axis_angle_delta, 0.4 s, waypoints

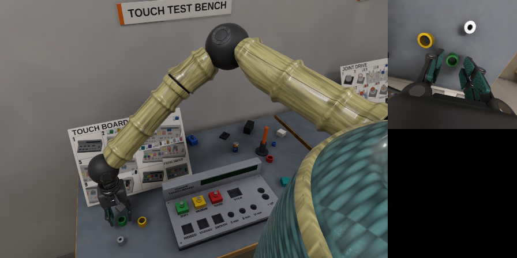R 609 267 49, 0 0 -100, 17 99 0, 45. Base. Camera 48 269 799, 70 -37 -61, -48 -88 -1

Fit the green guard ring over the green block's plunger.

position: 0.0 0.1 -2.2; rotation: -0.43 -0.37 0.82 0.6; gripper: 4.5
base: 0.0 0.0 -0.1
